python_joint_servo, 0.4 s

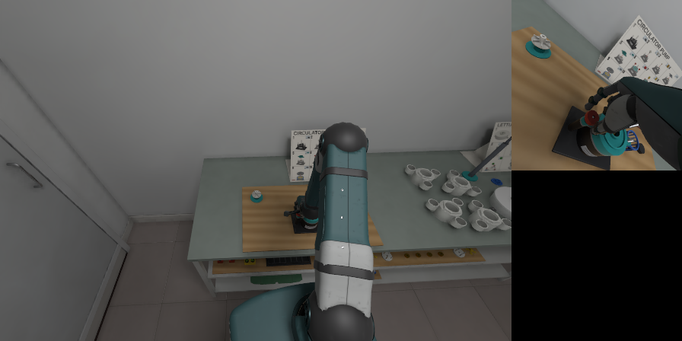R joints 19 56 121 -33 0, 515 -140 871, 0 0 -100, 95 -32 0, 5, tips -1 32 125, 31 60 126, 6 44 77. Torso joints 787. Camera 19 158 1739, 67 -12 -73, -18 -98 0
arm.servo_j([0.330, 0.973, 2.105, -0.583, -0.003])
arm.gripper.move(0.005)
arm.move_thumb(-0.001, 0.032, 0.125)
arm.move_index(0.031, 0.060, 0.126)
arm.move_middle(0.006, 0.044, 0.077)
torso.move(0.787)

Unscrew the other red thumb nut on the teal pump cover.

arm.servo_j([0.329, 0.973, 2.105, -0.584, -0.003])
arm.gripper.move(0.015)
arm.move_thumb(0.017, 0.026, 0.124)
arm.move_index(0.015, 0.066, 0.126)
